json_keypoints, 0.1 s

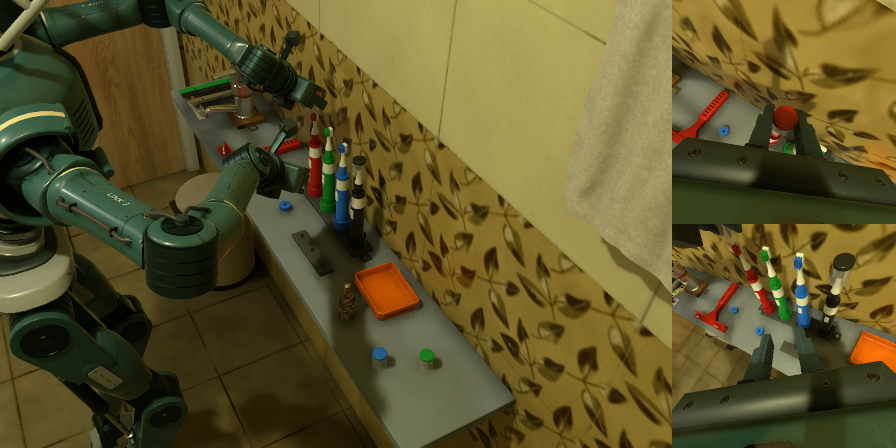R 460 -191 227, 62 46 -64, 59 -81 -2, 29. L 593 -19 259, 68 24 -69, 34 -94 0, 26. Camera 48 -1097 1003, 36 65 -67, 88 -48 0
{"right": {"points": [385.2, -246.3, 303.0, 445.3, -171.5, 227.0, 473.8, -210.9, 226.2]}, "left": {"points": [512.1, -48.2, 342.4, 601.1, -40.3, 259.2, 585.7, 2.6, 259.3]}}

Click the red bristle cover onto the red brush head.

{"right": {"points": [385.3, -246.0, 303.0, 445.4, -171.2, 227.0, 473.8, -210.6, 226.2]}, "left": {"points": [511.7, -49.7, 333.5, 596.0, -30.1, 249.7, 588.8, -9.9, 249.9]}}
